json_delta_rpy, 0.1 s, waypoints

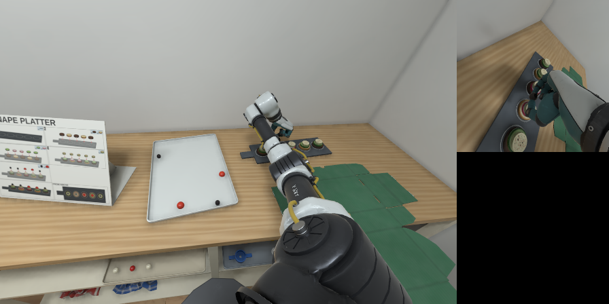R 354 -737 72, 0 0 -100, -55 -84 0, 5, tips 18 32 106, 18 61 108, 6 44 67, -10 41 60, -22 41 55. Base. Head -46 40. Camera 71 -68 586, 50 -55 -67, -72 -69 3

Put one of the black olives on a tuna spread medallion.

{"arm": {"position": {"x": 14.8, "y": 54.4, "z": -0.3}, "rotation": {"roll": 0.1, "pitch": -0.2, "yaw": 17.6}, "grip": 0.01, "thumb": {"thumb_x": -0.5, "thumb_y": 1.2, "thumb_z": -0.8}, "index": {"index_x": 1.0, "index_y": -4.5, "index_z": -2.0}, "middle": {"middle_x": 0.0, "middle_y": 0.2, "middle_z": -0.8}, "ring": {"ring_x": 0.0, "ring_y": 1.0, "ring_z": -1.5}, "little": {"little_x": 1.0, "little_y": 0.0, "little_z": -1.5}}, "base": {"forward": -0.2, "left": -0.1, "turn_left": -0.1}, "head": {"pan": 0.5, "tilt": -0.2}}
